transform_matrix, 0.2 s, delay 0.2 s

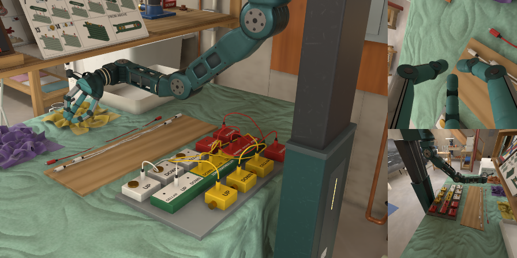R 632 226 980, 12 70 -70, -12 -69 -71, 16, tips 0 -16 152, 14 8 152, -14 8 152. Base. Camera -465 1075 1549, 53 -74 -42, -81 -59 2
matrix: 0.985 -0.120 0.122 0.632 -0.171 -0.693 0.701 0.226 0.001 -0.711 -0.703 0.980; gripper: 0.016; thumb: 0.000 -0.016 0.152; index: 0.014 0.008 0.152; middle: -0.014 0.008 0.152
base: 0.000 0.000 0.000

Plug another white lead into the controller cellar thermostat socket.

matrix: 0.985 -0.120 0.121 0.632 -0.171 -0.693 0.700 0.226 0.000 -0.711 -0.703 0.937
